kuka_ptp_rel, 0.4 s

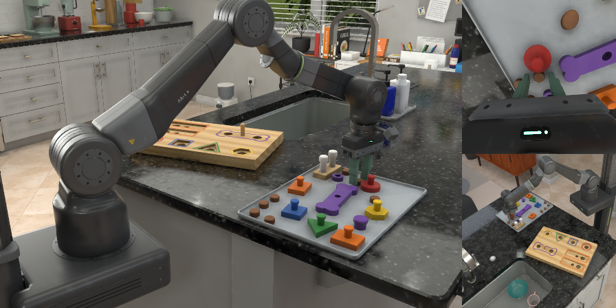R joints 7 63 50 0 67 -97, 723 -148 23, 0 0 -100, -100 0 0, 38. Torso joints 524. Base. Camera -248 -881 531, 56 75 -35, 80 -60 -1

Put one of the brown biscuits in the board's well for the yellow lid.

PTP_REL {A1 -0.01, A2 -0.09, A3 -0.09, A4 0.00, A5 0.21, A6 0.01}
GRIP(19.6)
